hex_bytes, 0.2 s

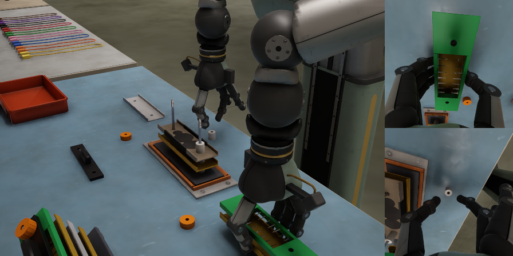R 42 432 920, 0 100 -1, 65 0 76, 32, tips 0 -26 145, 23 96 134, 0 24 146, -23 94 136. L 107 450 520, 0 100 0, -87 -1 -49, 46, tips 0 33 144, 23 -30 146, 0 -30 146, -23 -31 147. Base. Camera 488, -1 45 90, 100 1 0

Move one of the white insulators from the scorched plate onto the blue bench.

7EC7F35CF8017FF81BBEB8008008008008008008008008008008177F1800800800800800800C09800800800800800800800800800800800800800800800
